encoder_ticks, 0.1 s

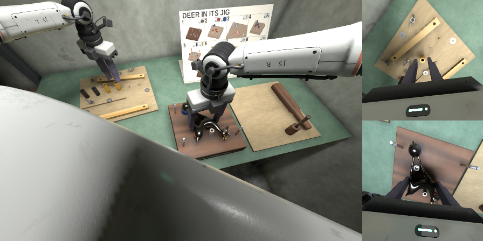R joints 103 -5 -118 84 -72 64 37, 405 64 83, -2 -1 -100, 70 -71 -1, 89. L joints 86 73 -97 81 -89 78 10, 452 516 85, 0 0 -100, 6 -100 0, 34. Torso joints 368. Base. Head 25 59. Camera 131 28 541, 46 22 -86, 42 -91 0
3215,1996,706,3008,1231,2778,2465,89,3021,2883,944,2964,1032,2941,2167,34,368,0,0,2048,2332,2722

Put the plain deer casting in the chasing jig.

3215,1991,704,3005,1231,2780,2468,102,3021,2883,944,2963,1032,2941,2167,34,368,0,0,2048,2332,2722
